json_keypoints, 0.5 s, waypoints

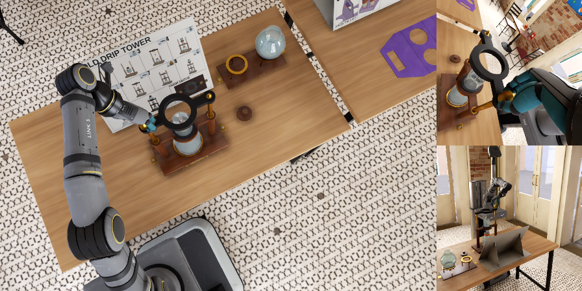R 460 -188 376, 0 0 -100, -78 -63 0, 19, tips 12 23 104, 18 55 106, 3 56 105. Base. Camera 134 -228 1210, 21 -12 -97, -48 -88 0
{"arm": {"points": [459.8, -188.0, 495.5, 475.1, -175.8, 375.5, 444.6, -200.6, 375.6], "thumb": [12.4, 23.5, 104.5], "index": [17.8, 54.7, 106.2], "middle": [3.0, 56.1, 105.5]}, "base": [0.0, 0.0, 0.000]}

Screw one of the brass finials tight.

{"arm": {"points": [459.3, -185.8, 495.6, 456.1, -157.4, 375.7, 462.3, -213.3, 375.5], "thumb": [12.1, 14.8, 104.5], "index": [17.5, 65.1, 105.3], "middle": [2.9, 65.3, 105.5]}, "base": [0.0, 0.1, 0.000]}
